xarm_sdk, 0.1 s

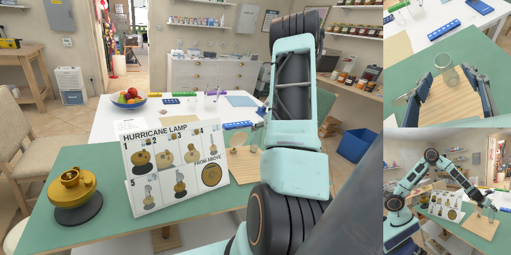R 583 -405 167, 68 -19 -71, -26 -96 0, 75. Base. Camera -82 209 635, 81 -29 -51, -29 -95 8
arm.set_servo_cartesian([582.6, -404.6, 166.7, -180.0, -44.8, -15.3])
arm.set_gripper_position(461)
base.move(0.0, 0.0, 0.0)

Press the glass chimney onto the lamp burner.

arm.set_servo_cartesian([595.3, -408.7, 153.7, -180.1, -45.0, -15.3])
